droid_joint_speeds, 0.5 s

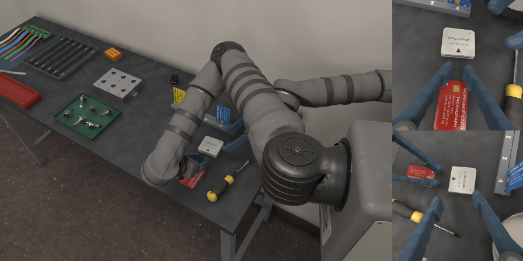R joints 80 -21 -96 82 -125 61 1, 316 394 79, 0 58 -82, 100 0 -1, 56. L joints 90 23 122 131 57 143 125, 261 482 24, 65 -24 -72, -35 -94 0, 20. Camera -304 311 868, 62 19 -76, 20 -98 -8

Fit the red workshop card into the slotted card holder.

[0.00, 0.00, 0.00, 0.00, 0.00, 0.00, 0.00, 0.55, -0.01, 0.16, 0.02, -0.04, -0.07, -0.04, -0.09, 0.84]
